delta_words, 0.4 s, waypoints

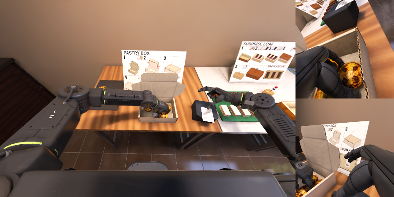R 299 416 315, -78 62 -4, -25 -26 93, 81, tips 13 -11 103, 20 89 104, 5 90 105, -8 34 56, -18 33 50. L 97 564 300, 6 99 -13, -92 0 -40, 34, tips 13 -8 105, 13 -70 106, 5 -37 53, -8 -35 47, -18 -35 43. Base. Head 0 53. Camera 585, 0 80 61, 100 0 0

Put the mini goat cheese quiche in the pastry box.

R right 0 tipaway 0t500500500r500500500l500500500 L right 0 open 2t500501500i500498500m500500500r500501501l500500500 B500500500
